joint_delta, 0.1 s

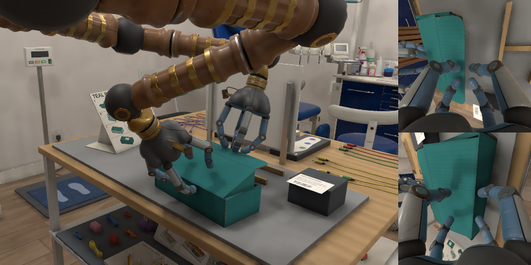R joints 9 89 -124 131 33 -94 -1, 526 37 931, 68 0 -74, -52 71 -48, 92, tips 0 -56 179, 55 0 179, 0 56 179, -56 1 179. L joints 17 78 -90 66 96 -100 -85, 705 41 962, -39 0 -92, 66 70 -27, 36, tips 0 28 179, 28 0 179, 0 -28 179, -27 0 178. Torso joints 382. Base. Camera -53 -642 1308, 64 71 -29, 75 -66 3

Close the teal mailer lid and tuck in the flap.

R502503498500496505496499t500500500i499500500m500499500r499499501 L517496500537495506525499t500500500i500500500m499501500r500500500 B500500500
